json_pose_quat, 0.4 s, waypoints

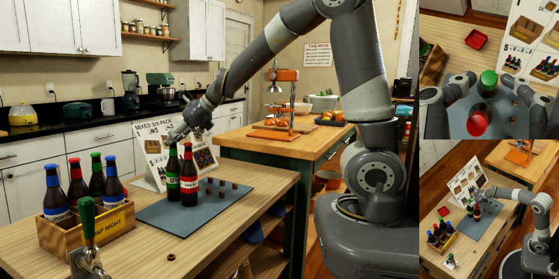R 622 -255 242, 69 -14 -71, -20 -98 0, 39, tips 0 -33 176, 30 122 160, 0 29 178, -30 125 157. Base. Camera 279 697 475, 22 -95 -23, -98 -22 -1
{"arm": {"position": [0.622, -0.255, 0.242], "rotation": [0.038, 0.920, -0.095, 0.379], "gripper": 0.039, "thumb": [0.000, -0.033, 0.176], "index": [0.030, 0.122, 0.160], "middle": [0.000, 0.029, 0.178], "ring": [-0.030, 0.125, 0.157]}, "base": [0.000, 0.000, 0.000]}

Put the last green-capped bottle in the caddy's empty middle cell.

{"arm": {"position": [0.624, -0.254, 0.228], "rotation": [0.037, 0.919, -0.089, 0.382], "gripper": 0.026, "thumb": [0.000, -0.027, 0.176], "index": [0.030, 0.126, 0.155], "middle": [0.000, 0.022, 0.178]}}
